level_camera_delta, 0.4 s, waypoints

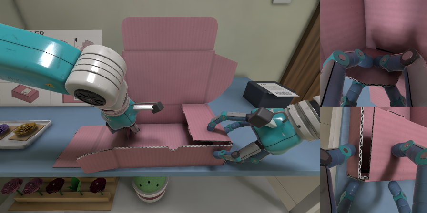R 142 229 217, -60 71 36, 52 0 86, 66, tips 0 -39 124, 40 0 123, 0 40 123, -40 0 123. L -96 248 308, -3 84 54, 72 39 -57, 4, tips 0 9 117, 10 0 117, 0 -8 116, -7 0 116. Base. Head 0 32. Camera 289, 0 53 85, 100 0 0

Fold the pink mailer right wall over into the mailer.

R496504498492511478501t500501500i497500501m500500500r500500500 L500507499498500500496t500491494i482500487m500516488r516500489 B500500500
